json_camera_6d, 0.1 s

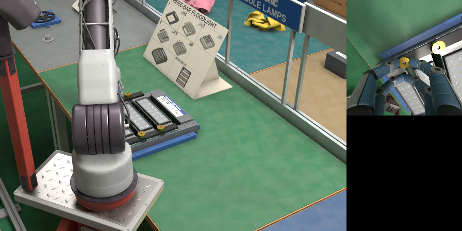R -232 -52 1956, 0 83 56, 99 -6 9, 16, tips 18 -16 146, 18 17 146, -18 5 141, -18 -5 142. Base. Camera 1128, 0 -83 -56
{"arm": {"position": [-0.232, -0.052, 1.956], "rotation": [-0.111, -0.554, 0.825, 0.994, -0.063, 0.091], "gripper": 0.016, "thumb": [0.018, -0.016, 0.146], "index": [0.018, 0.017, 0.146], "middle": [-0.018, 0.005, 0.141], "ring": [-0.018, -0.005, 0.142]}, "base": [0.000, 0.000, 0.000]}

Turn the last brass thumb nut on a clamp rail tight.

{"arm": {"position": [-0.236, -0.053, 1.956], "rotation": [0.069, -0.556, 0.828, 0.998, 0.038, -0.058], "gripper": 0.002, "thumb": [0.019, 0.015, 0.129], "index": [0.017, -0.026, 0.118], "middle": [-0.018, -0.024, 0.122], "ring": [-0.018, 0.024, 0.122]}, "base": [0.000, 0.000, 0.000]}
